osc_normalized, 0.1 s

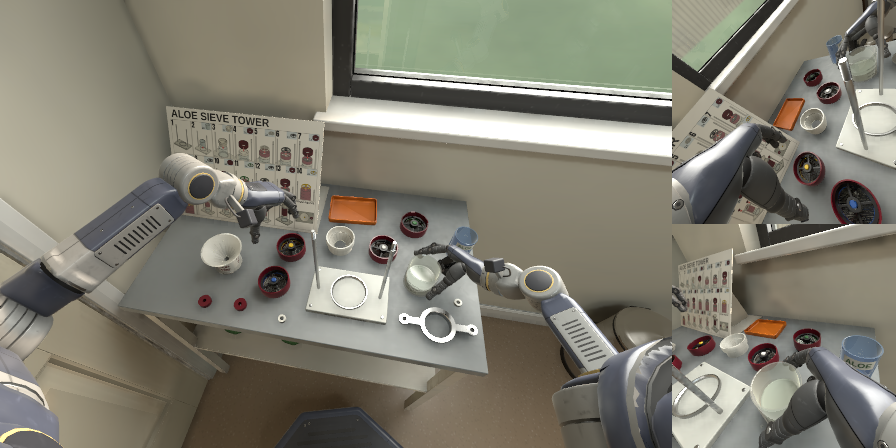R 437 -251 52, 4 71 -71, 100 -6 0, 96, tips 15 -9 124, 24 103 125, 6 103 126, -10 41 66, -21 39 59. L 536 94 153, 0 -1 -100, -64 77 0, 92, tips 15 7 124, 24 -100 125, 6 -100 125, -10 -41 66, -21 -39 59. Base. Head -5 52. Camera 109 -7 684, 62 -5 -79, -9 -100 0

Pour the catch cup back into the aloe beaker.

[0.002, 0.008, -0.010, 0.000, 0.000, 0.000, -1.00, 0.000, 0.000, 0.000, 0.000, 0.000, 0.000, 0.000, 0.000, 0.000, 0.000, 0.000, 0.000, 0.000, 0.000, 0.000, 0.000, 0.000, 0.000, 0.000, 0.000, 0.000, -0.92, 0.000, 0.000, 0.000, 0.000, 0.000, 0.000, 0.000, 0.000, 0.000, 0.000, 0.000, 0.000, 0.000, 0.000, 0.000, 0.000, 0.000, 0.000, 0.000, 0.000]
